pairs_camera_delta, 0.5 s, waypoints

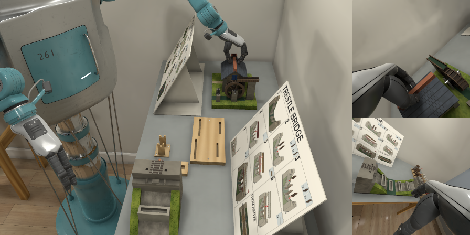R -275 118 712, 4 77 63, 69 44 -58, 96, tips 15 -12 123, 21 106 124, 4 106 125. L 243 -235 1265, 10 77 63, -99 1 14, 17, tips 15 -30 124, 21 -63 125, 4 -63 125. Base. Camera 768, -4 -77 -63

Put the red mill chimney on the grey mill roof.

L: position x=-2 y=-39 z=-31 rotation rx=+0.1 ry=+0.0 rz=+0.0 grip=-1 thumb thumb_x=+0 thumb_y=+1 thumb_z=+0 index index_x=+0 index_y=+0 index_z=+0 middle middle_x=+0 middle_y=+0 middle_z=+0
